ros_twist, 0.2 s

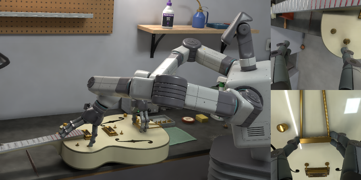R 574 -22 822, 0 0 -100, -72 70 0, 76, tips 0 -49 146, 12 43 147, -12 45 146. L 724 331 865, 47 24 -85, -52 -71 -48, 126, tips 0 75 145, 12 -74 147, -12 -74 147. Camera 102 1594 1509, 28 -91 -29, -95 -32 7

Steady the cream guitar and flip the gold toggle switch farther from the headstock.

right_twist: {linear: {x: -0.001, y: 0.002, z: 0.001}, angular: {x: 0.00, y: 0.00, z: 0.00}}
right_gripper: {position: 0.060}
right_thumb: {thumb_x: 0.000, thumb_y: 0.020, thumb_z: 0.000}
right_index: {index_x: 0.000, index_y: -0.007, index_z: 0.000}
right_middle: {middle_x: 0.000, middle_y: -0.008, middle_z: -0.001}
left_twist: {linear: {x: 0.015, y: -0.015, z: -0.004}, angular: {x: 0.00, y: 0.00, z: 0.00}}
left_gripper: {position: 0.126}
left_thumb: {thumb_x: 0.000, thumb_y: 0.000, thumb_z: 0.000}
left_index: {index_x: 0.000, index_y: 0.000, index_z: 0.000}
left_middle: {middle_x: 0.000, middle_y: 0.000, middle_z: 0.000}
